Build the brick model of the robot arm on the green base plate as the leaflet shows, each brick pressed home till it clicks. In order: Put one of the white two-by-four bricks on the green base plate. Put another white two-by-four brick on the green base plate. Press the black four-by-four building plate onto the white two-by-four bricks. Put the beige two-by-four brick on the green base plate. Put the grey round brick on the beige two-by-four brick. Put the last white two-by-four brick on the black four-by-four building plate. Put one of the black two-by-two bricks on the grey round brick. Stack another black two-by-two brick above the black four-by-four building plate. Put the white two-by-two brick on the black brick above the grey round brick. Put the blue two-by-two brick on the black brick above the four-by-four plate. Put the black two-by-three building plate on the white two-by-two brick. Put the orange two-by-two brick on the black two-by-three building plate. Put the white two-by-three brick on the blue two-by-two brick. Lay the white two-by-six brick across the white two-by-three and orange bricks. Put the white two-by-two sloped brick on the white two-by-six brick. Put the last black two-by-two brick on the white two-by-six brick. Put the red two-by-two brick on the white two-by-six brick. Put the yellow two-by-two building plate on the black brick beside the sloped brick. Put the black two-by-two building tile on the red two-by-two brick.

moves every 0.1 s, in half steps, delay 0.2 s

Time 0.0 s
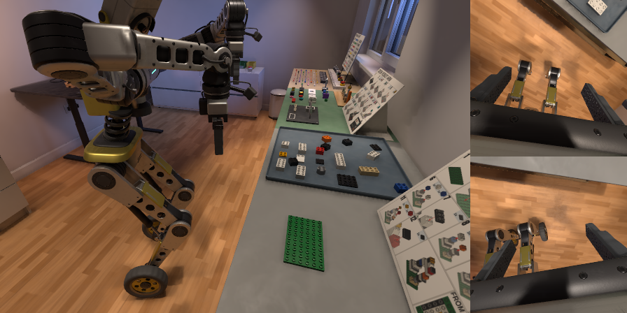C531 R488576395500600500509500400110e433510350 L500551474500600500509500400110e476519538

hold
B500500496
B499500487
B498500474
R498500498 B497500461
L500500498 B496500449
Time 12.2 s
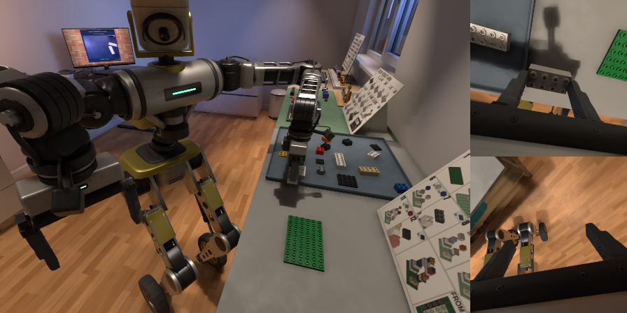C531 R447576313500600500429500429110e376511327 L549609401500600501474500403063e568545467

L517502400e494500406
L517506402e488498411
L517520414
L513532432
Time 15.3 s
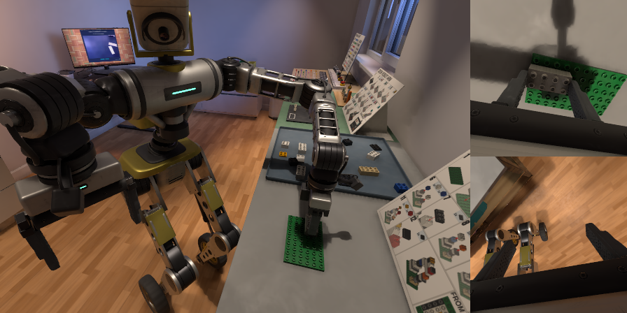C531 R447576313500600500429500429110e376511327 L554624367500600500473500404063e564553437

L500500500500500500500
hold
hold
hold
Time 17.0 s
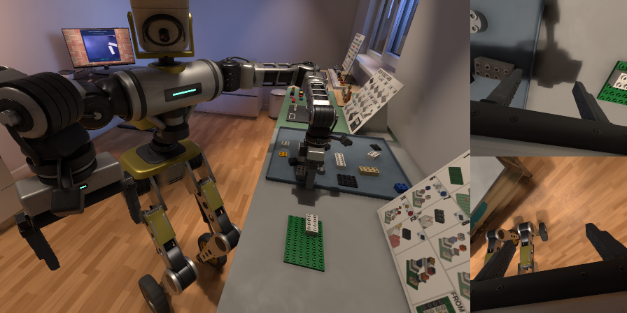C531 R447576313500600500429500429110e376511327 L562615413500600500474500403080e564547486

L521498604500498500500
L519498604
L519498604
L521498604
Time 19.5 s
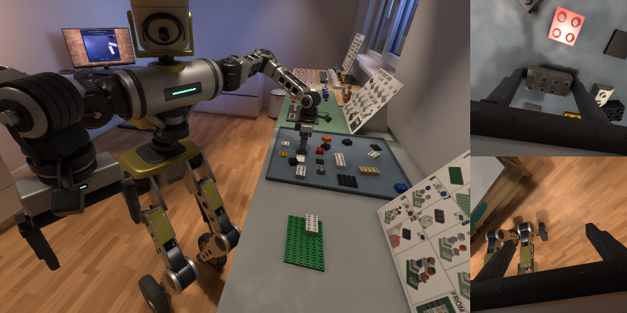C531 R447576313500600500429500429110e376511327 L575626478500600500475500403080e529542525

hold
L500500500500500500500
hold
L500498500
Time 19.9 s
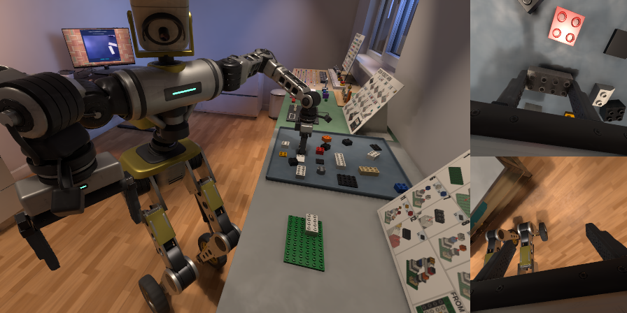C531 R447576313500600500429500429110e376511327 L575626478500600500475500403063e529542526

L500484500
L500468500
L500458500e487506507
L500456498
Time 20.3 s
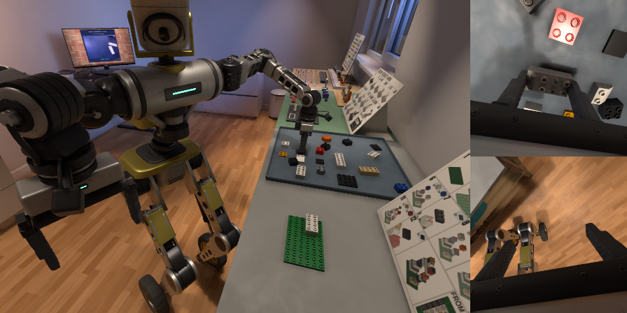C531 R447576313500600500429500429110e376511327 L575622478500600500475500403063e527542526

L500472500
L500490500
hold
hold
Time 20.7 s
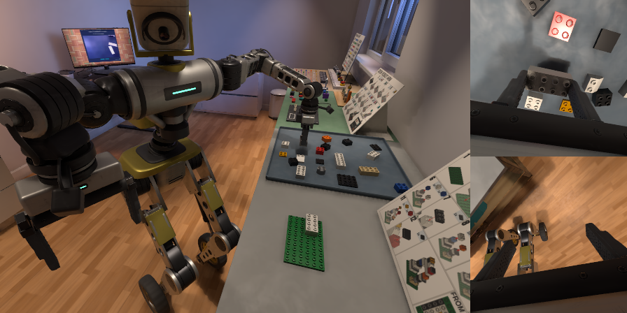C531 R447576313500600500429500429110e376510327 L575616478500600500475500403063e526542527

hold
L496484486
L491468469
L483472439
L477486414
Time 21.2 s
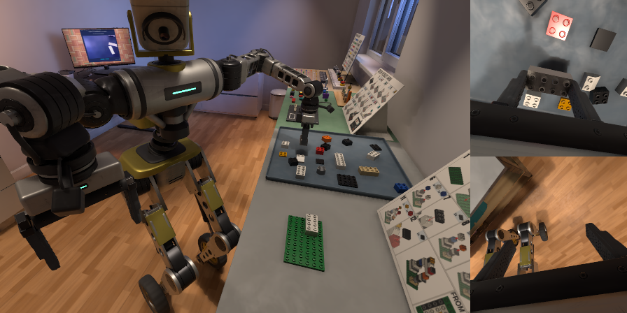C531 R447576313500600500429500429110e376510327 L574613475500600500475500403063e526542527

L473494402
L473498398
L473500398
L473502398
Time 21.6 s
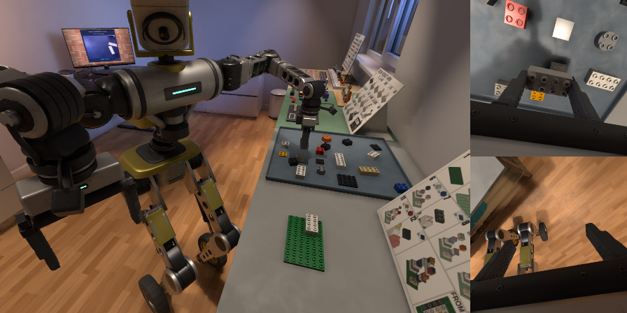C531 R447576313500600500429500429110e376510327 L569611455500600500475500403063e539543519

L473500400498502500500
L471500401
L471500399
L473500398e558504403
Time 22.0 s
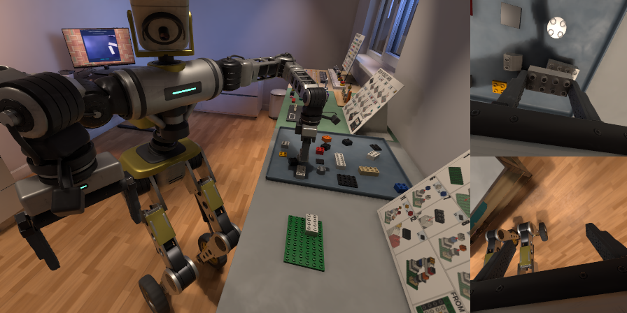C531 R447576313500600500429500429110e376510327 L563611433500600500474500403063e554545504

L473500400e549498398
L473500400500502500500
L473500400
L473500398
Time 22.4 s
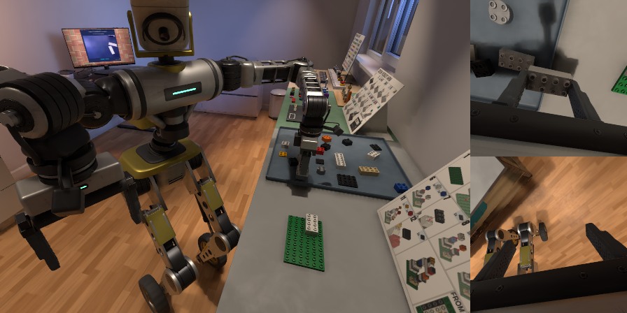C531 R447576313500600500429500429110e376511327 L557611411500600500474500404063e565545482

L473500398
L473502398
L473502400
L473504402e489502401
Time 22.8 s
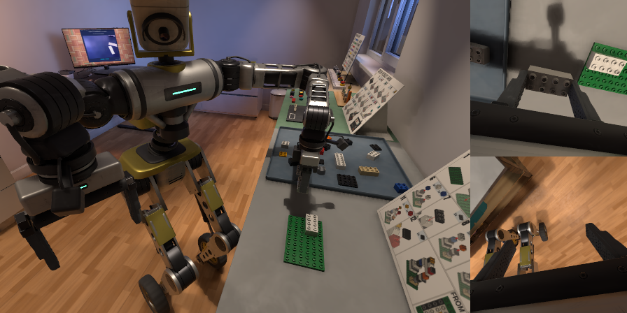C531 R447576313500600500429500429110e376511327 L552611389500600501473501404063e569547458

L477516414e484504413
L483528433
L490534463
L498530486
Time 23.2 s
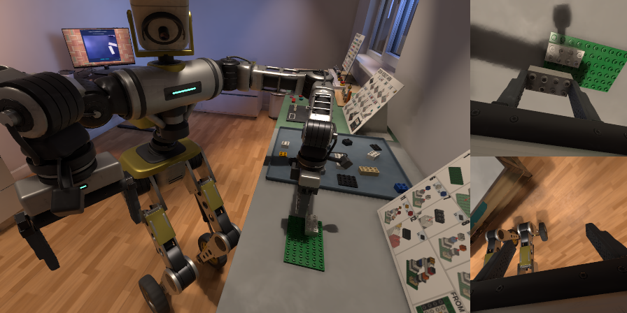C531 R446576313500600500429500429110e376510327 L547615371500600501473501404063e566549439

L500520498
hold
hold
hold
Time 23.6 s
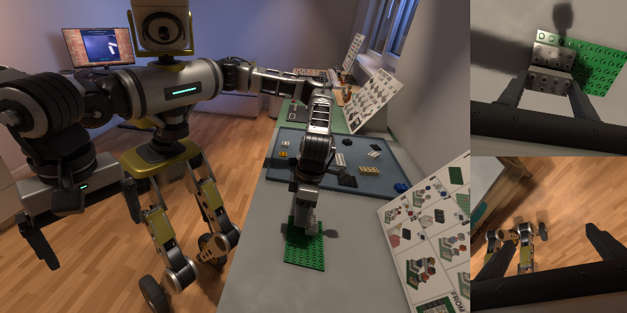C531 R447576313500600500429500429110e376510327 L546619369500600500473500404063e565551437

L500508502
L498518502500502500500
L500522500
L500518500
L500512500
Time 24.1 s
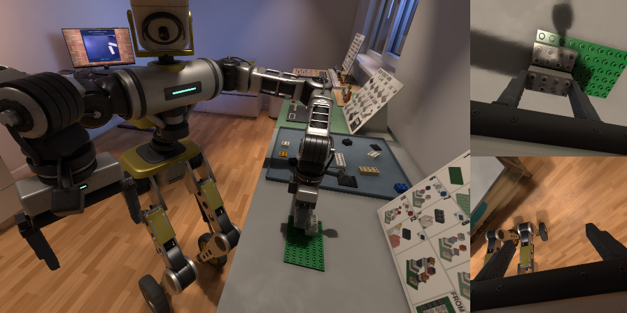C531 R447576313500600500429500429110e376510327 L546621369500600500472500404063e565553437

L502510500
L502508500
L500508500
L500512500
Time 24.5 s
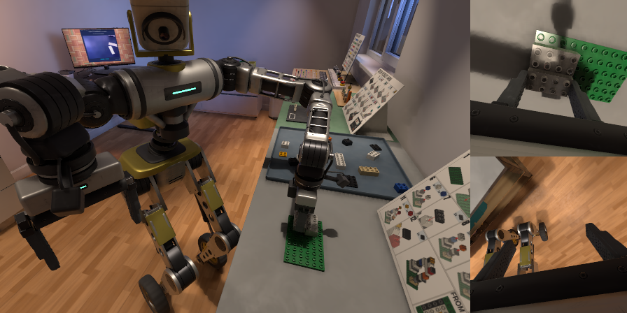C531 R447576313500600500429500429110e376510327 L546624369500600500472500404063e564554437

L500518500
L500524500
L500530500
hold
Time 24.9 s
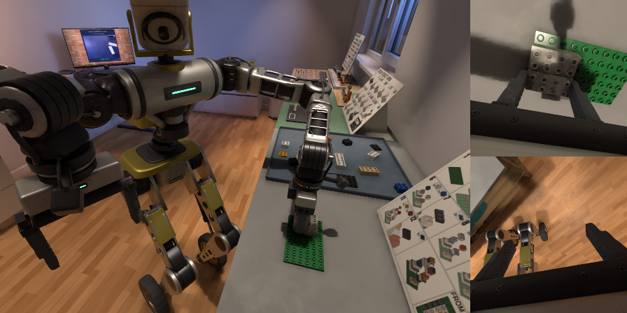C531 R446576313500600500429500429110e376510327 L546625369500600500472500404063e564554437

hold
L500524500
hold
L500522500
L500512500
L500502500
L500500500
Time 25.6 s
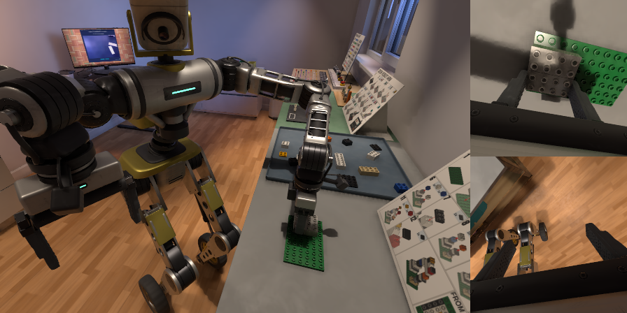C531 R446576313500600500429500429110e376510327 L546626369500600500472500404063e564555437

L500500500500500502514
L500500500500500502512
hold
hold
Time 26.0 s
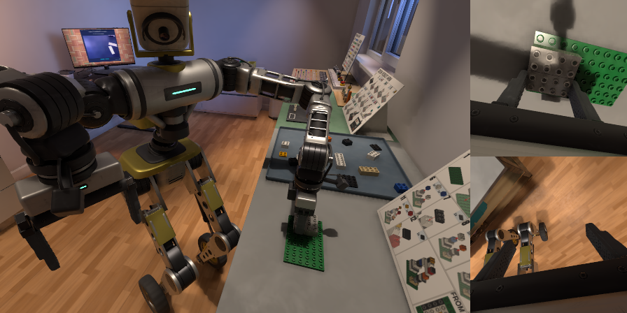C531 R447576313500600500429500429110e376510327 L546626369500600500472500404077e564555437

hold
hold
L500476502
L505454506e507470509
L524450521
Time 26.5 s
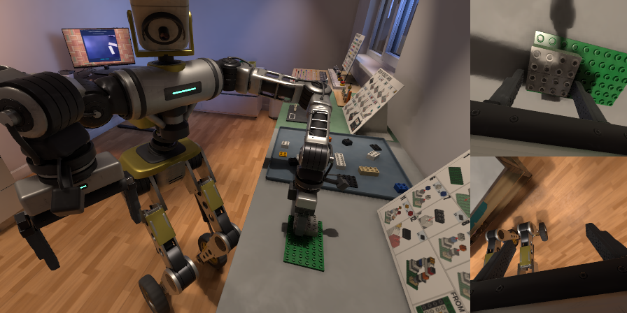C531 R447576313500600500429500429110e376510327 L546624369499600500472500404075e564554438

L547462543500500500505
L565478559
L574490568
L578496572
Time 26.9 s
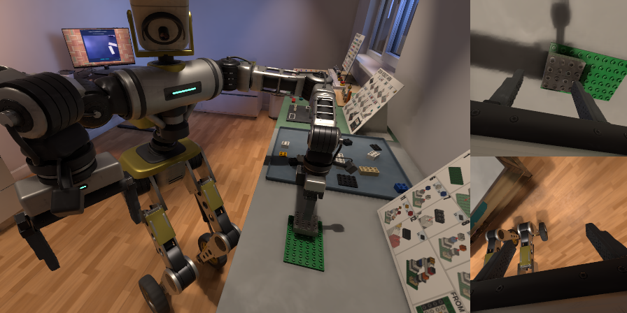C531 R447576313500600500429500429110e376510327 L555615378500600500473500404080e567549448

L578498572
L578498572e500490570
L580496572e497490563
L580496572500498498500e494490559
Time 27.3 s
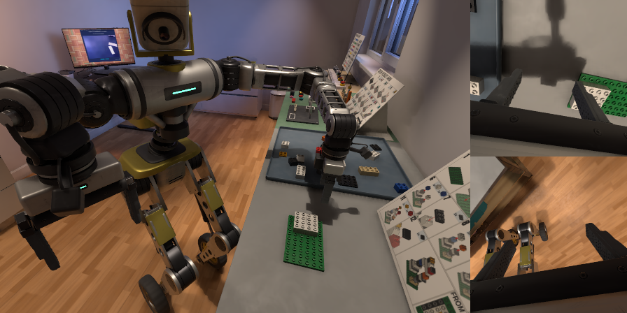C531 R447576313500600500429500429110e376510327 L572614393499600500472500404080e568548464

L578496572
L578496572
L578498572
L572508567
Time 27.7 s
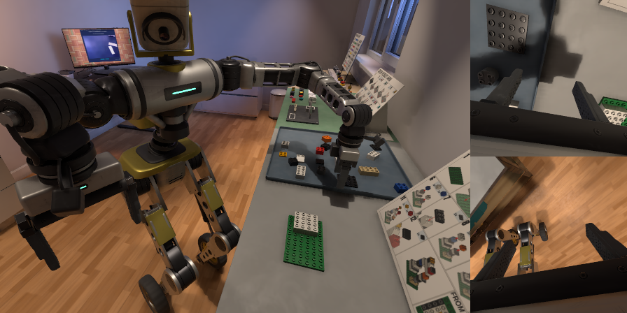C531 R447576313500600500429500429110e376511327 L589613409500600499473499404080e567546477

L563520558502498500500
L540528536
L518528514
L502516502
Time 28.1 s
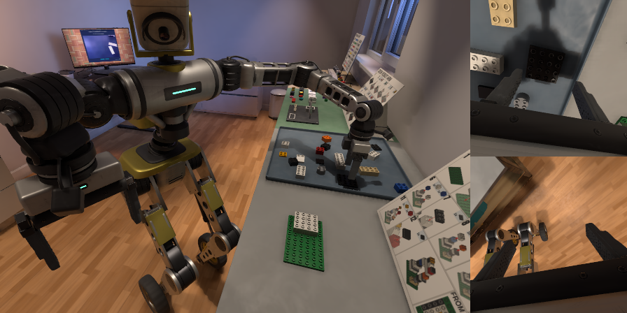C531 R447576313500600500429500429110e376510327 L602617421500600500474500403080e565548481

L500506500
hold
hold
L498514500
L498526500
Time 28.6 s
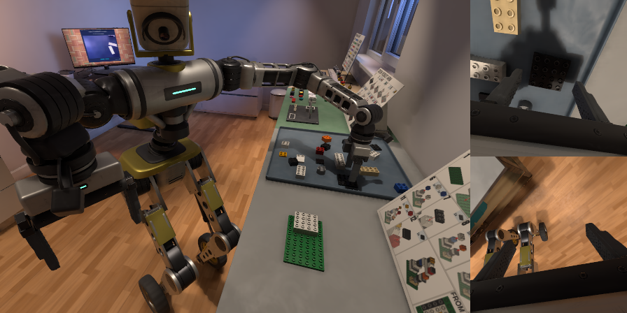C531 R447576313500600500429500429110e376510327 L602619421500600500474500403080e565548481

L498534500500502500500
L498532500
L500524500
L500514500
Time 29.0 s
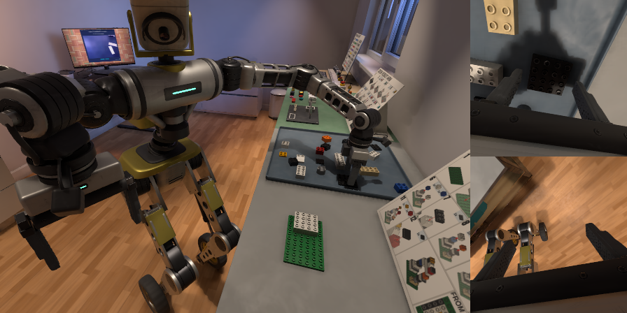C531 R447576313500600500429500429110e376510327 L602625421500600500473500404080e565550480

L500506500
hold
hold
L500500500500500500472
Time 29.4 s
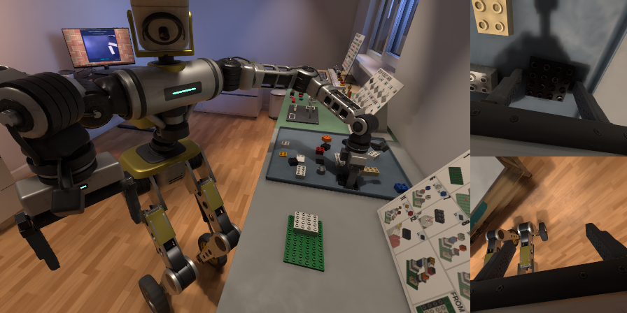C531 R447576313500600500429500429110e376510327 L602627421500600500473500404080e565551480

hold
hold
hold
L500490500e500490502
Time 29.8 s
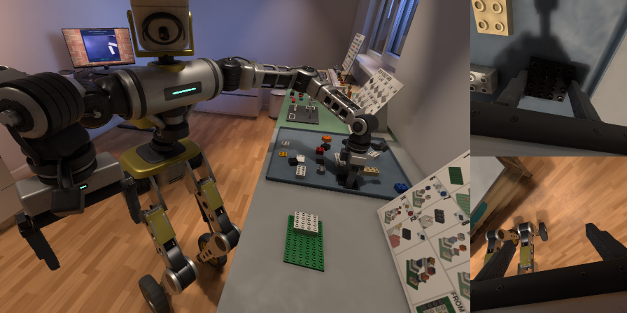C531 R447576313500600500429500429110e376510327 L602627421500600500473500404063e565551480

L500476500e500484504
L500462500
L500454500
L500462500
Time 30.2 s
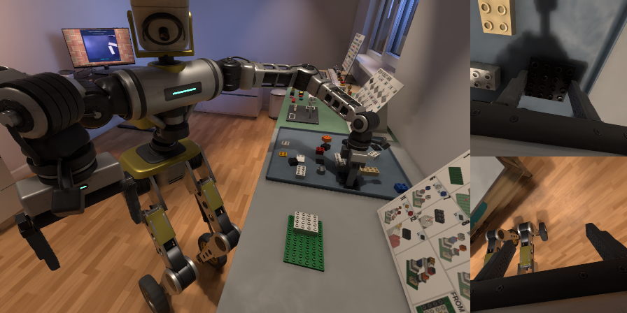C531 R447576313500600500429500429110e376511327 L602623421500600500473500404063e565549481

L500482500
hold
hold
L500500500
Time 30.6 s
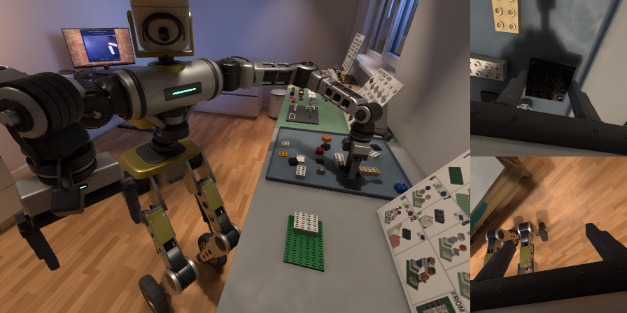C531 R447576313500600500429500429110e376511327 L602618421500600500473500404063e565547481

L493490495
L482472482
L464468462
L441478438
L425490426
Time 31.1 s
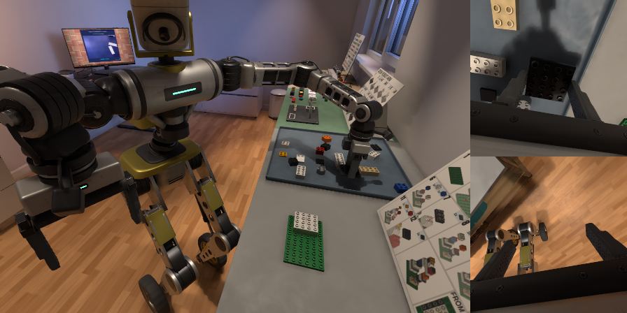C531 R447576313500600500429500429110e376511327 L599614419500600500473500404063e566546481

L421498420e511498451
L421500420e510494445
L421498420
L421500420
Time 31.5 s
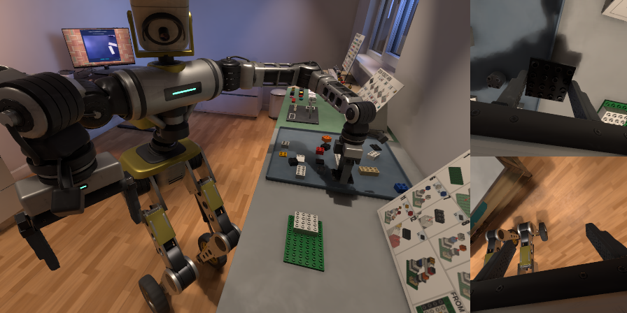C531 R447576313500600500429500429110e376510327 L584612403500600500473500404063e568546470

L421500420
L421500418
L421500420500502502500
L425508426e487504417
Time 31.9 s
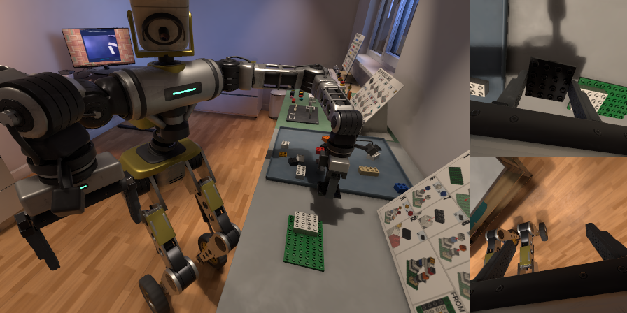C531 R447576313500600500429500429110e376511327 L567612385500600500473500404063e568547454

L435520435e484506427
L455530453
L478534478
L493526495
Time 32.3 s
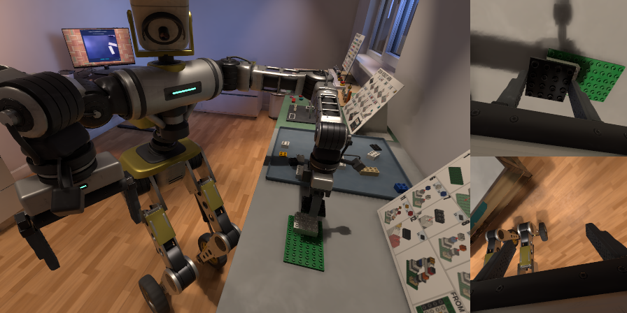C531 R446576313500600500429500429110e376510327 L552615370499600501472501404063e565549438

L500514500
hold
hold
hold
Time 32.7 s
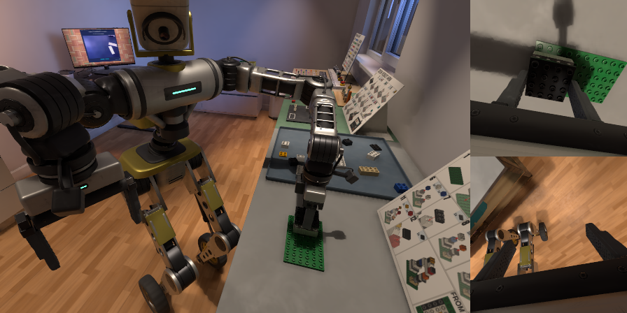C531 R447576313500600500429500429110e376510327 L550620368499600500472500404063e565551437

L500504500
L500510498
L500510498
L500508500
L500512500
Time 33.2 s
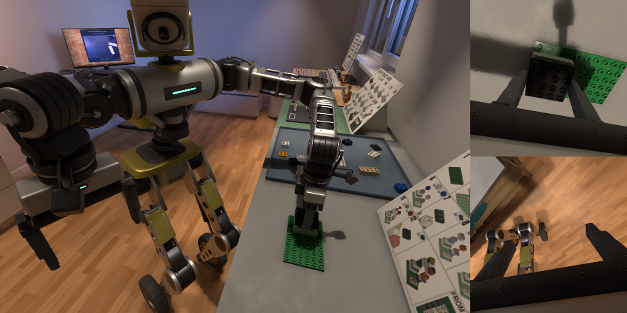C531 R447576313500600500429500429110e376510327 L550621368499600501472500404063e565552437

L500516500
L500520500
L500524500500500500500
hold
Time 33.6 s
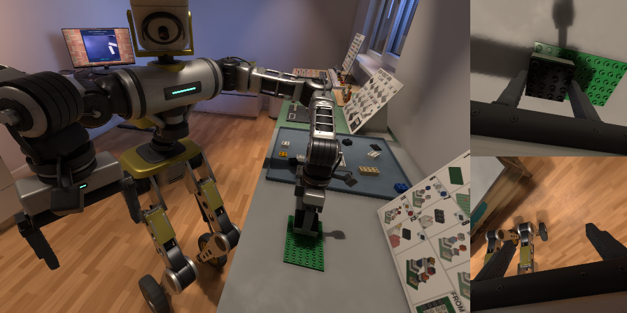C531 R446576313500600500429500429110e376510327 L550622368500600500472500404063e564552437

hold
L500512500
L500502500
L500500500
L500500500500500500514
L500500500500500500512
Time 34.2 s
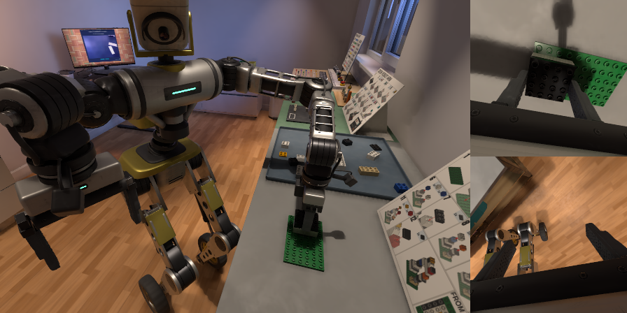C531 R447576313500600500429500429110e376511327 L550622368500600500472500404063e565552437

hold
hold
hold
hold
L500486500
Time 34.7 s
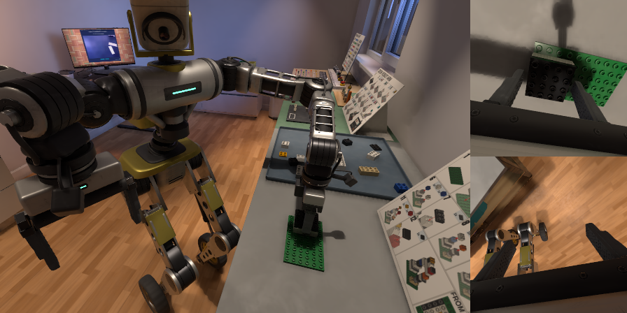C531 R447576313500600500429500429110e376510327 L550622368500600500472500404075e565552437

L500474500500500500460
L502480500500500500460
L502494500500500500460
L500500500500500500460
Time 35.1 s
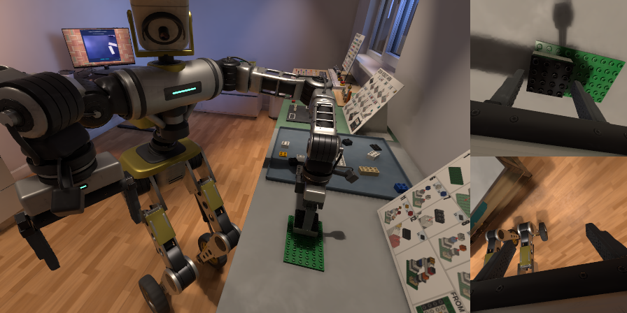C531 R446576313500600500429500429110e376510327 L550618368500600500472500404043e565551437

L500500500500500500466
hold
L500502500
L500512500
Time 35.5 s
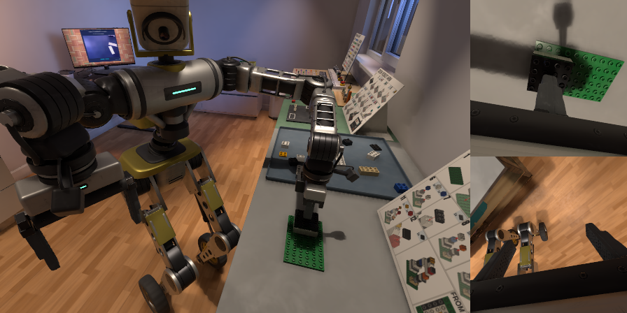C531 R447576313500600500429500429110e376510327 L550618368500600500472500404000e565551437

L500524500
L500524500
L500528500
L500534502
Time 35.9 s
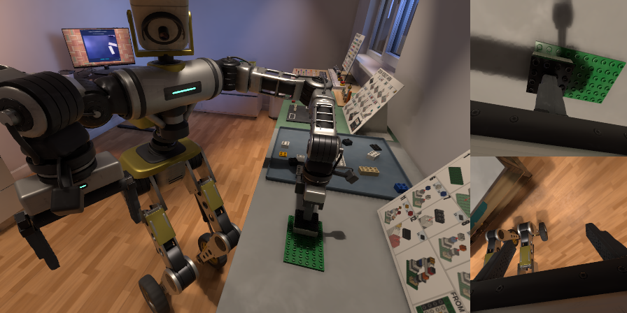C531 R446575313500600500429500429110e376510327 L550619368500600500472500404000e565552437

L500540502
L500546502e498512496
L500552502
hold
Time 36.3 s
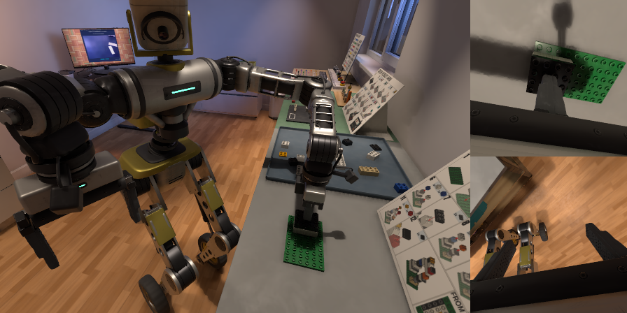C531 R446576313500600500429500429110e376510326 L550620368500600500472500404000e565552437

hold
hold
L500520502
L502492504
L516470514
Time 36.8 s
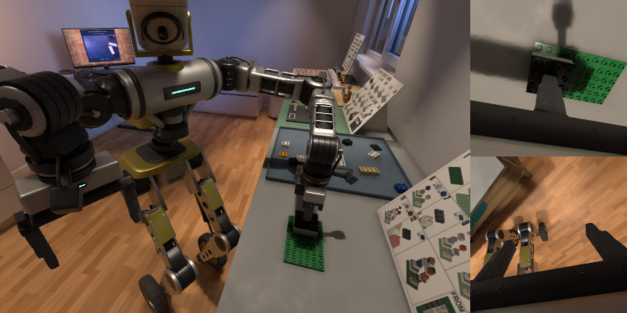C531 R446576313500600500429500429110e376511327 L550620368500600500472500404000e565551437

L531452527498498500540
L555464546498496500540
L575486564500496500536
L584498573500496500500e512488573
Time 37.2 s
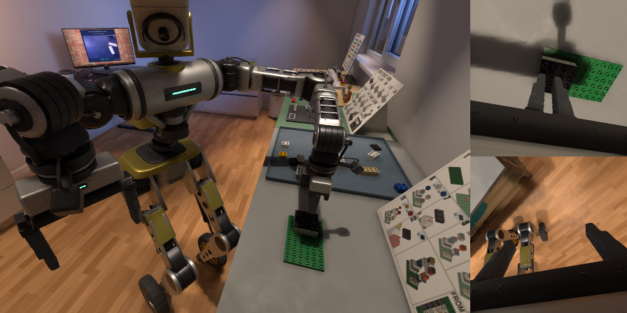C531 R446576313500600500429500429110e376511327 L557613374500600500474500404040e567548445

L586500573500496500500
L586500571500496500500
L586500573502496500500
L584502573502496500500
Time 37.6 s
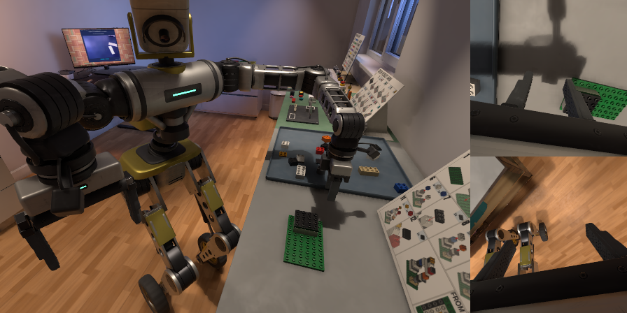C531 R447576313500600500429500429110e376511327 L575613390500600499477499403048e569547461

L584500571500496500500
L586500573500496498500e495494543
L586502573500496498500e494490537
L586502573500494500500
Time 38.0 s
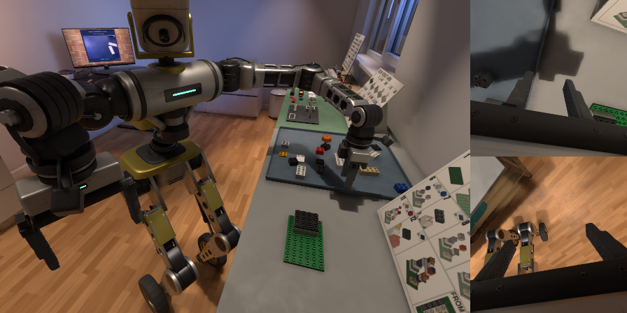C531 R447576313500600500429500429110e376511327 L594613406500600500479500402048e568547472

L586502571
L584500571502496500500
L584502571502496498500
L580512568500496498500
